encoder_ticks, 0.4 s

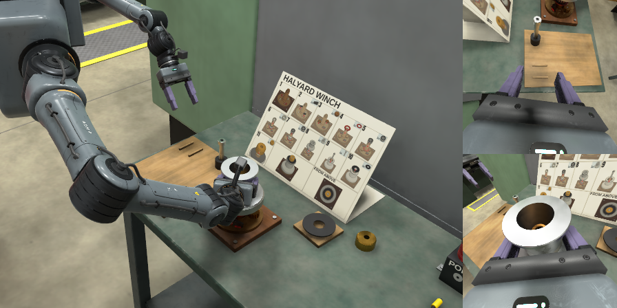R joints 71 80 -109 107 1 29 -122, 467 -269 148, 42 83 -37, 89 -45 0, 78. L joints 59 69 -79 127 -39 -2 -116, 404 138 157, 22 -68 -71, -95 -30 0, 64. Torso joints 488. Base. Camera 121 -1312 1050, 24 77 -60, 96 -27 3
2853,2955,803,3264,2061,2382,665,78,2719,2836,1150,3488,1605,2027,731,64,488,0,0,2048

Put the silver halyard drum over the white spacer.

2794,2909,792,3203,2124,2396,653,68,2719,2834,1150,3487,1605,2027,731,64,488,0,0,2048
